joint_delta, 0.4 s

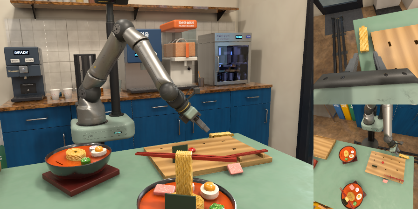R joints -42 34 -8 109 85 33 60, 466 431 915, 10 67 -74, 99 -14 2, 39. Torso joints 499. Base. Camera 1393 -101 1224, -93 32 -19, 33 94 -3

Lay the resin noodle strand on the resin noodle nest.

R507527523488560497451500
